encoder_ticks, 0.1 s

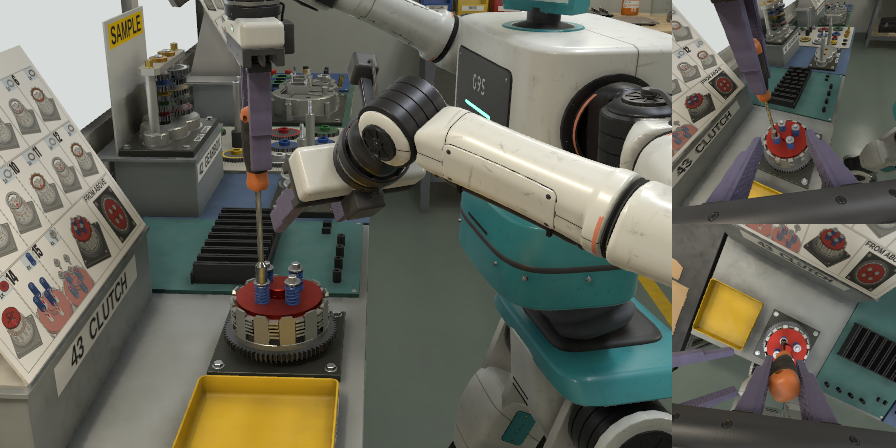R joints 115 2 -86 71 -67 102 -114, 436 41 269, 0 0 -100, 11 -99 0, 33. L joints 85 80 -72 130 -59 53 -29, 384 131 223, 22 -77 -60, -96 -28 0, 65. Torso joints 356. Base. Camera 484 970 549, -14 -92 -37, -99 15 0
3359,2067,1071,2852,1281,3213,753,33,3020,2955,1224,3523,1380,2646,1714,65,356,0,0,2048

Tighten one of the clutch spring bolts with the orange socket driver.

3379,2068,1042,2851,1308,3195,1074,0,3020,2955,1224,3523,1379,2646,1715,65,356,0,0,2048
